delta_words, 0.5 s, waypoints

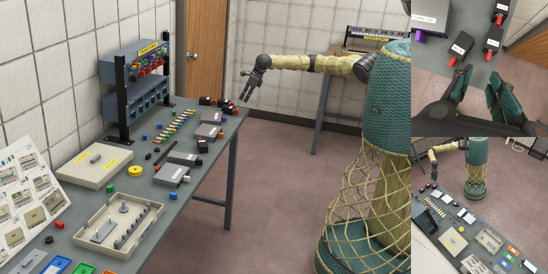R 254 884 2203, -35 93 10, 27 0 96, 38. Base. Camera 1851, 2 46 89, 100 -4 0

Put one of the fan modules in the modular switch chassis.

R left 48 down 18 away 27 tipaway 0
